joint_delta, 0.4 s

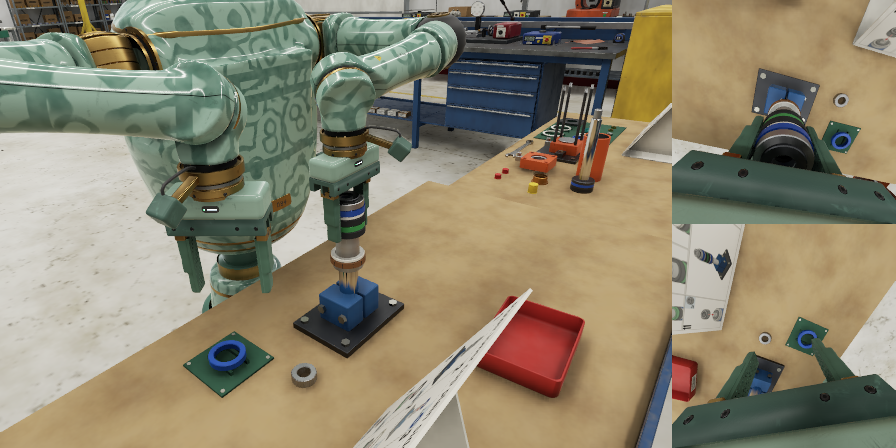R joints 119 67 -116 125 -116 96 -99, 385 -299 202, 1 0 -100, -81 -58 -1, 75. L joints 99 0 -96 93 123 -101 125, 386 -75 183, 1 0 -100, 1 -100 0, 56. Torso joints 351. Base. Camera 787 -565 510, -58 67 -46, 77 64 -4

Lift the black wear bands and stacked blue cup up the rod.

R496425533512525503682500 L595565549562628441524490 B500500500
